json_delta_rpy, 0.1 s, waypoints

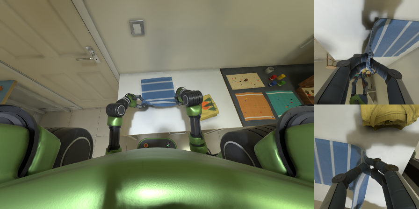R 418 -152 924, 10 0 -99, -94 -34 -10, 0, tips 0 -7 144, 12 5 146, -12 -2 144. L 403 94 924, 21 -59 -78, 98 14 15, 0, tips 0 9 145, 12 -4 148, -12 -5 147. Base. Head 0 66. Camera 91 0 1602, 41 0 -91, 0 -100 0

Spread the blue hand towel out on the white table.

{"right": {"position": {"x": -26.6, "y": -1.9, "z": -24.4}, "rotation": {"roll": 0.0, "pitch": 1.0, "yaw": 0.5}, "thumb": {"thumb_x": 0.0, "thumb_y": 25.0, "thumb_z": -16.2}, "index": {"index_x": 0.0, "index_y": -21.9, "index_z": -11.7}, "middle": {"middle_x": 0.0, "middle_y": -13.2, "middle_z": -8.0}}, "left": {"position": {"x": -27.4, "y": -1.9, "z": -24.5}, "rotation": {"roll": -1.2, "pitch": -1.0, "yaw": -2.6}, "thumb": {"thumb_x": 0.0, "thumb_y": -28.0, "thumb_z": -16.8}, "index": {"index_x": 0.0, "index_y": 23.6, "index_z": -13.5}, "middle": {"middle_x": 0.0, "middle_y": 22.7, "middle_z": -12.5}}, "base": {"forward": 0.0, "left": 0.4, "turn_left": 0.0}, "head": {"pan": 0.2, "tilt": 0.0}}
